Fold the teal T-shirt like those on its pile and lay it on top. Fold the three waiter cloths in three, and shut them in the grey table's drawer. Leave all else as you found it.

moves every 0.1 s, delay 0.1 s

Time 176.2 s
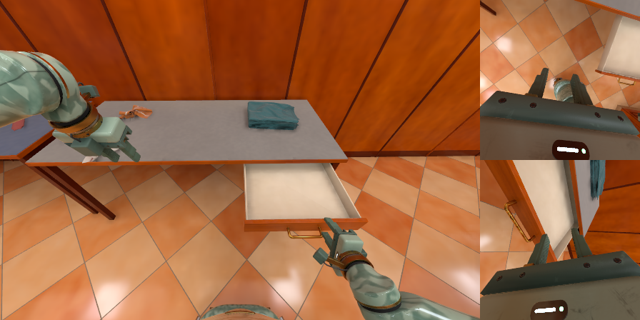C545 R570631300507553585505415552044e627580220 L426575319500597526600500500044e370539261 E500545

R503496510493509502500 L497506500
R502496511493510503500 L497507499
R503495512492511503500 L497508499
R503495512492511503500 L497508499
R503495512492512503500 L496508500
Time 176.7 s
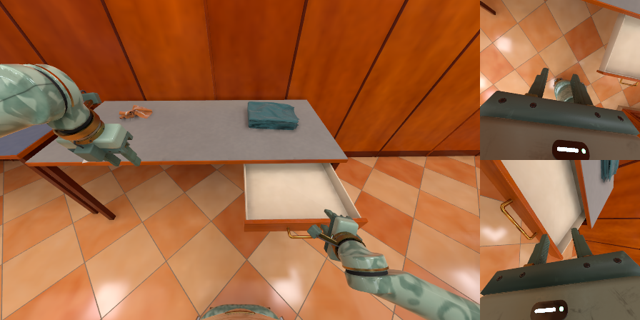C545 R572629305518564574518423562044e621588225 L424579319500597526600500500044e370541260 E500545

R504494512492512504500 L496509499
R504494511491513505500 L496510499
R504494510491513506500 L497510499
R504493510492513506500 L496510499
R504493510493513507500 L496510499
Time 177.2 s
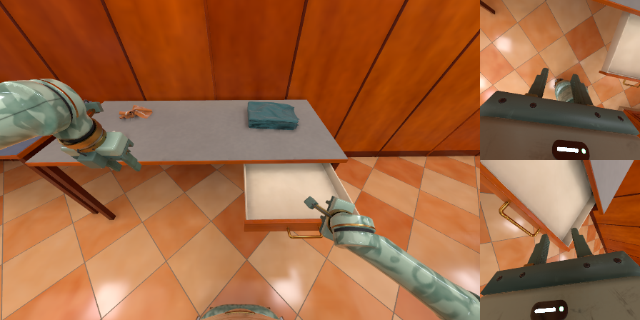C545 R574626311527577558539436566044e610599232 L422584319500596526600500500044e368543257 E500545

R504493508493514507500 L496510499
R504492507493514508500 L496511499
R504492506493514508500 L496511499
R505492504494514508500e473512515 L496511499
R505492503495514508500e473510514 L496511499
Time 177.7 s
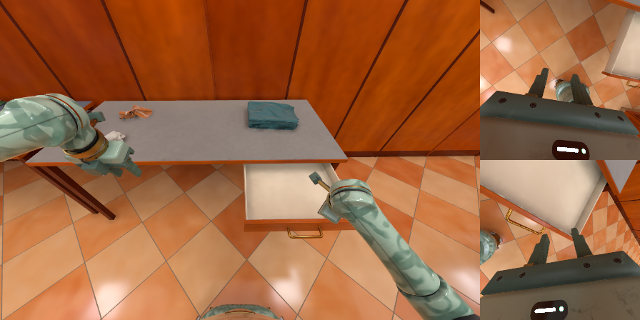C545 R576623315528587541562451561044e596607239 L420590318500596526600500500044e368544255 E500545

R505491502495514509500e469510514 L496511499
R505491502496514509500e467510514 L496510499
R504490504497514509500e506493517 L496510500
R505491502497513509500e541475518 L496510500
R507491500497513509500e550468515 L497510499500500501500
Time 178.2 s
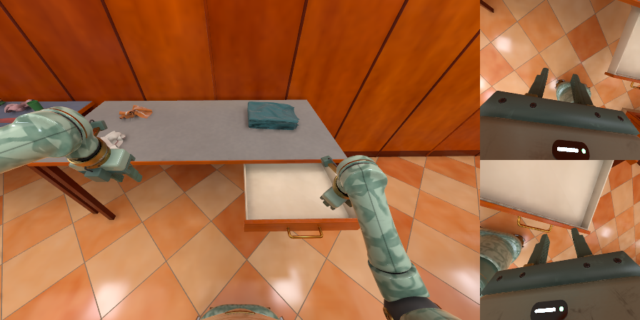C545 R578618317521593529582467546044e594605248 L418596318500597526600500500044e367546253 E500545

R506491500498513509500e538472510 L497510499
R504490501499513509500e530476507 L496510499
R504490501500511509500e524479504 L495509499
R505491500501511509500e521482501 L496508499
R505491500501510508500e519483499 L497508499
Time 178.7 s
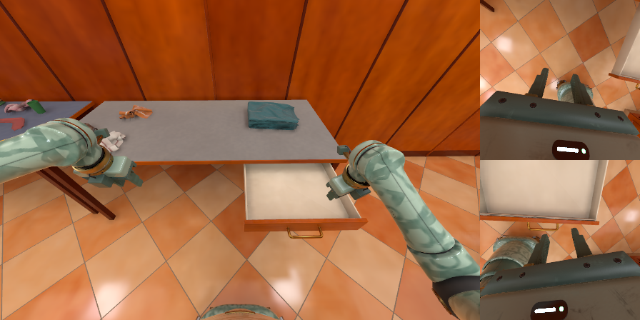C545 R581614318512597523595482527044e610593251 L416601318500597526600500500044e367547251 E500545

R504491500501509507500e517484499 L497508499
R503492501501509507500e516484498 L497507500
R503493500502509506500e515485497 L498507499
R503493500502508505500e512488496 L498506499
R503493500502507505500 L498506499
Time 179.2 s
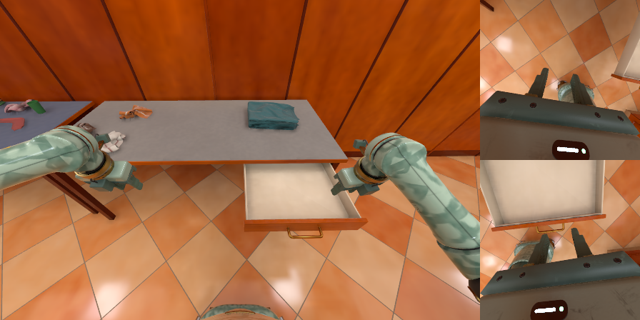C545 R583610318504597524599493509044e617585250 L415605318499597526600500500044e366548250 E500545

R503493500502506505500 L498505500
R502495499502505504500 L498505500
R502496500501504502500
hold
hold
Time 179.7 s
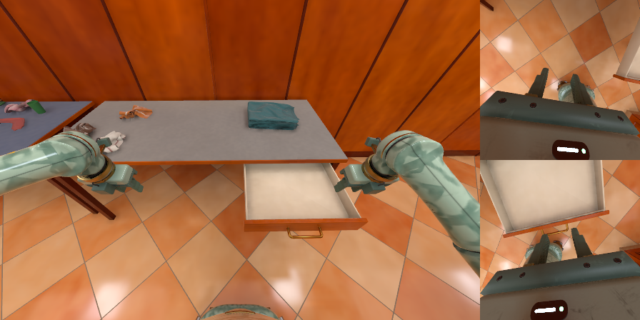C545 R584607318501597526600499500044e619584248 L414607318500597526600500500044e366548250 E500545

hold
hold
B500503500
B500508500
B500514500
B500520500
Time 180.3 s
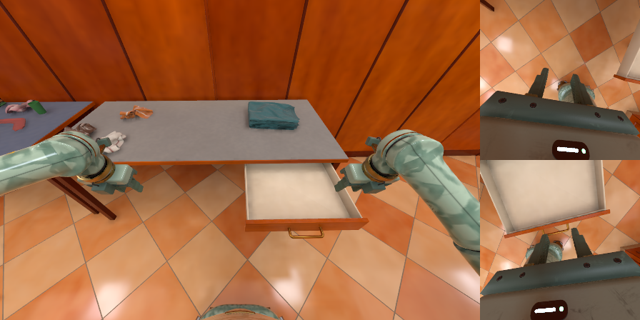C545 R584607318501597526600499500044e619584248 L414607318499597526600501500044e366548250 E500545

B500525500
B500530500
B500534500
L499500499 B500539500
B500543500
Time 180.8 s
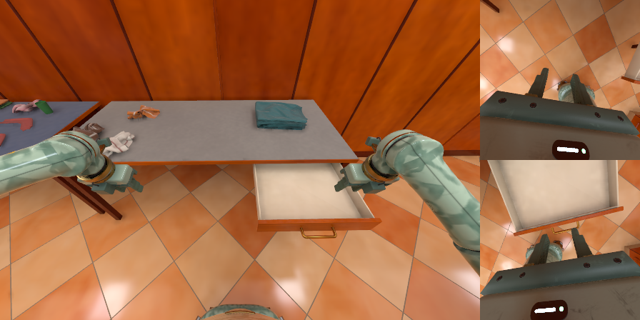C545 R584607318501597526600499500044e619584248 L414607318499597526600501500044e366548250 E500545

B500547500
B500550500
B500554500
B500556500
B500559500
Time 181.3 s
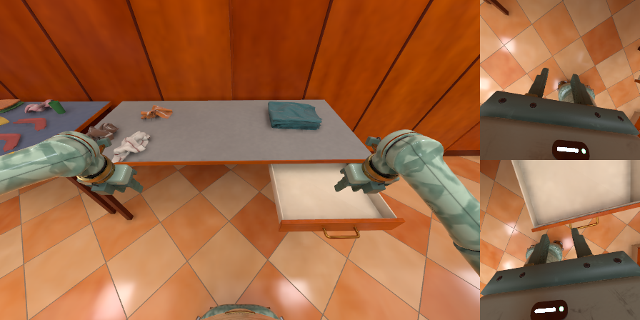C545 R584607318501597526600499500044e619584248 L414607318499597526600500500044e366548250 E500545

B500560500
B500562500
B500563500
B500563500
B500563500
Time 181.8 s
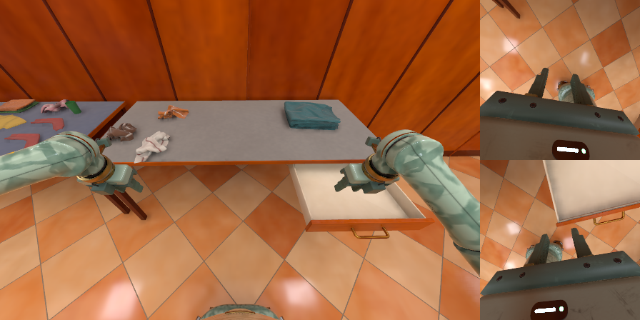C545 R584607318501597526600499500044e622584248 L414607318500597526600500500044e369548250 E500545

B500563500
B500562500
B500560500
B500558500
B500555500
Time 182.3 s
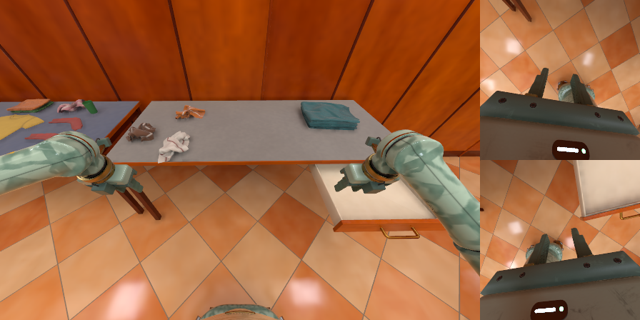C545 R584607318501597526600499500044e619584248 L414607318500597526600500500044e366548250 E500545

B500553500
B500550500
B500546500
B500541500
B500537500
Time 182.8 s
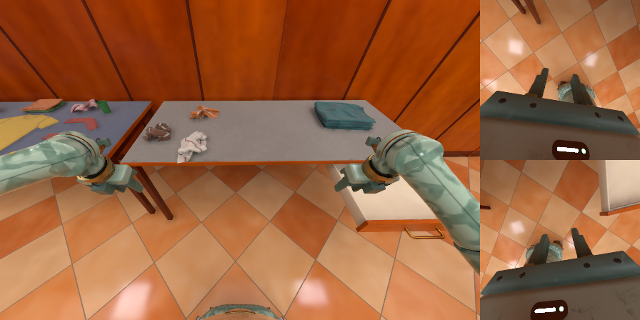C545 R584607318501597526600499500044e619584248 L414607318500597526600500500044e366548250 E500545

B500533500
B500529500
B500523500
B500518500
B500512500
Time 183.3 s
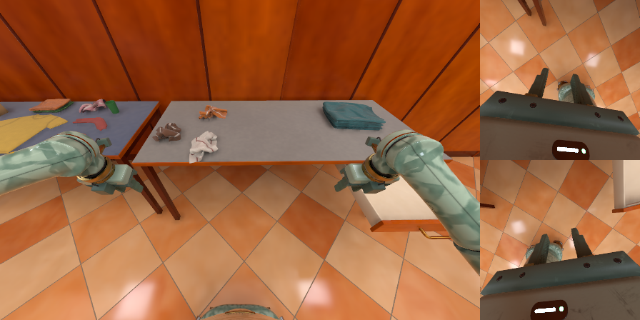C545 R584607318501597526600499500044e619584248 L414607318500597526600500500044e366548250 E500545

B500507500
B500503501
B501504501
B502508500
B503514500
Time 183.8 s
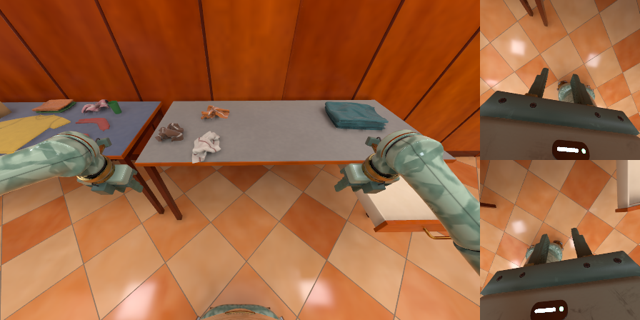C545 R584607318500597526600499500044e618584249 L414607318499597526600501500044e365548250 E500545

B504519500
B506524500
B507529500
B508533500
B508537500
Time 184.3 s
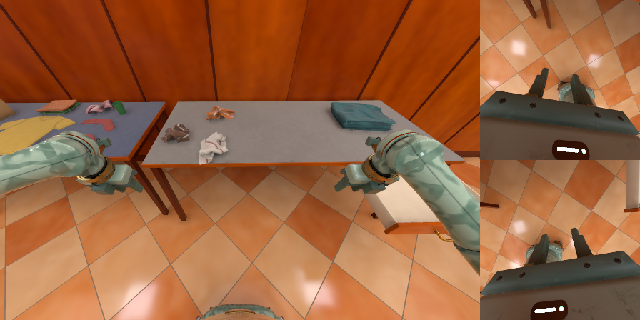C545 R584607318501597526600499500044e619584248 L414607318499597526600501500044e366548250 E500545

R499499499 B509542500
B510546501
B512550501
B513553501
B513557500
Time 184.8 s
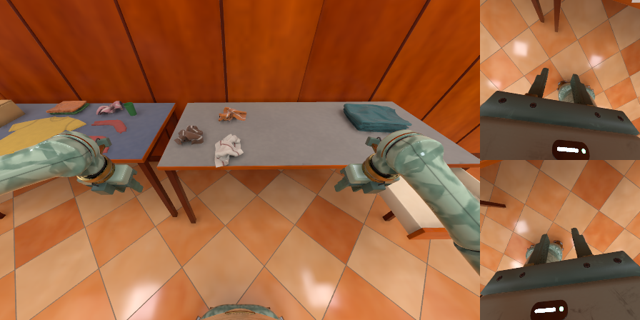C545 R584607318501597526600499500044e619584248 L414607318499597526600501500044e366548250 E500545

B513560500
B514563500
B515565501
B516568501
B516570501
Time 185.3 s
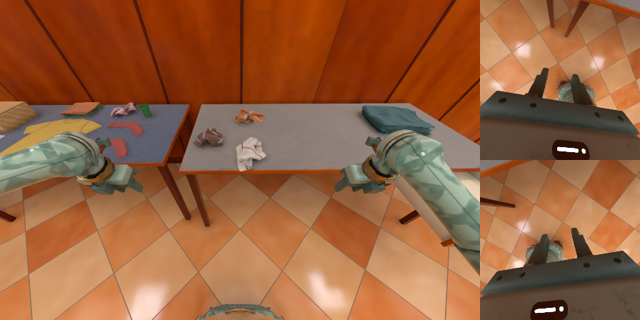C545 R584607318501597526600499500044e619584248 L414607318499597526600501500044e366548250 E500545

B516571501
B517572501
B517573500
B517574500
B517574501
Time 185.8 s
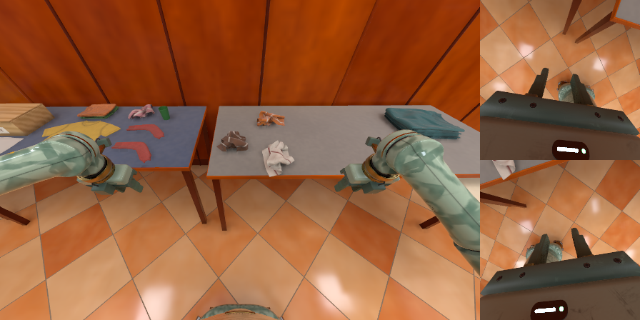C545 R584607318501597526600499500044e619584248 L414607318500597526600500500044e366548250 E500545

B517574501
B517574501
B517573500
B517572501
B516570501
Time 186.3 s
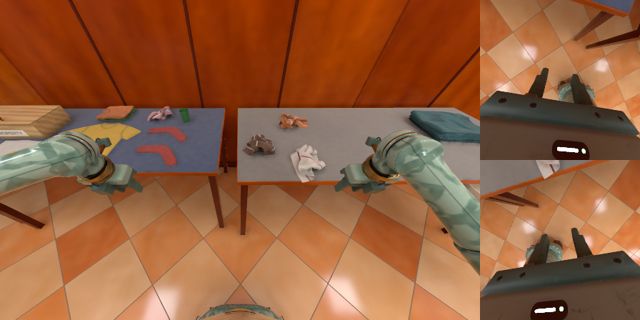C545 R584607318501597526600499500044e619584248 L414607318500597526600500500044e366548250 E500545

B515568501
B515566500
B515564500
B514561501
B513558501
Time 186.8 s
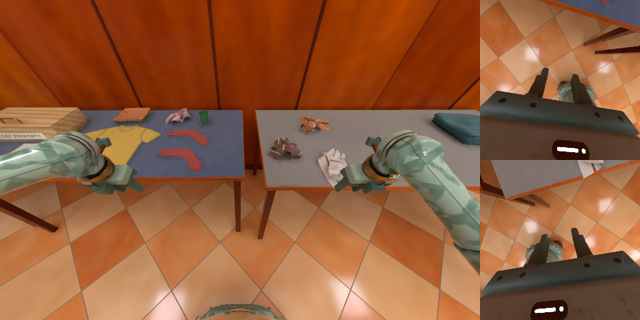C545 R584607318501597526600499500044e619584248 L414607318500597526600500500044e366548250 E500545

B513555500
B512551500
B511547501
B510543501
B509539500
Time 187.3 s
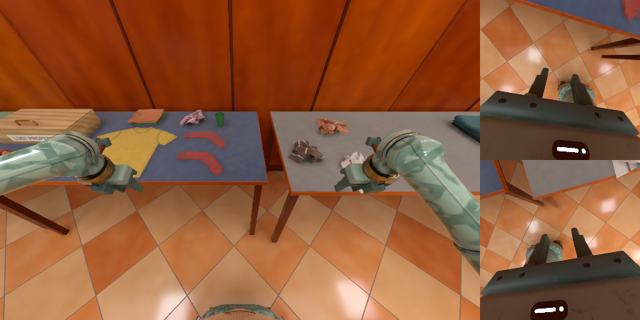C545 R584607318501597526600499500044e619584248 L414607318500597526600500500044e366548250 E500545

B508534500
B507530500
B506525500
B504521500
B503516501
